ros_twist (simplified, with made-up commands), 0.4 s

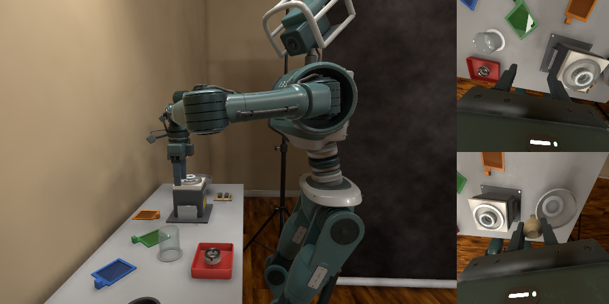R 498 -128 229, -1 -1 -100, 37 -93 1, 32. L 450 127 181, 0 0 -100, 3 -100 0, 63. Base. Camera 220 909 425, 9 -98 -19, -100 -9 -1

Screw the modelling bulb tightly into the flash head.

right_twist: {linear: {x: -0.074, y: 0.208, z: 0.020}, angular: {x: 0.01, y: 0.00, z: 0.79}}
right_gripper: {position: 0.024}
left_twist: {linear: {x: -0.003, y: 0.207, z: -0.084}, angular: {x: 0.00, y: 0.00, z: 0.00}}
left_gripper: {position: 0.070}
cmd_vel: {linear: {x: 0.000, y: 0.000}, angular: {z: 0.000}}
